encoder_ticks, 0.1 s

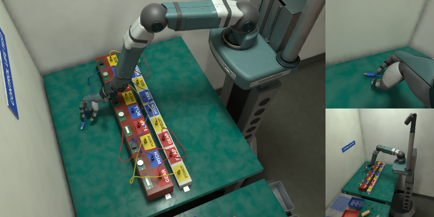R joints 10 74 85 -29 50, 722 -85 42, 44 39 -81, 66 -75 0, 16, tips 15 25 124, 15 68 125, 7 43 74. Torso joints 783. Base. Camera 689 729 1226, -21 -51 -83, -92 38 0
2166,2894,3018,1714,2622,16,15,25,124,15,68,125,7,43,74,783,0,0,2048

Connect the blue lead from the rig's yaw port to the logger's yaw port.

2159,2926,2961,1740,2623,16,15,26,125,15,67,125,6,43,75,783,0,0,2048
